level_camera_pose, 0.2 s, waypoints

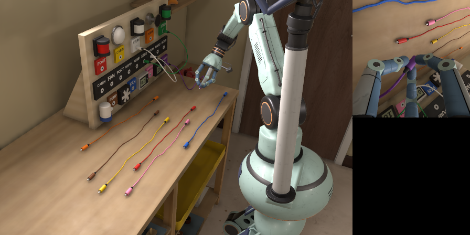R 152 755 1411, -42 82 -39, -78 -54 -31, 12, tips 0 -13 145, 14 8 146, -10 7 144. Base. Camera 877, 2 56 83, 100 -4 0
R538689603458582461422446469012t500500500i500500500m500500500 B500500500

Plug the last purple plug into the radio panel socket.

R537683614430567474429431515000t500516491i478488485m519486485 B499500500
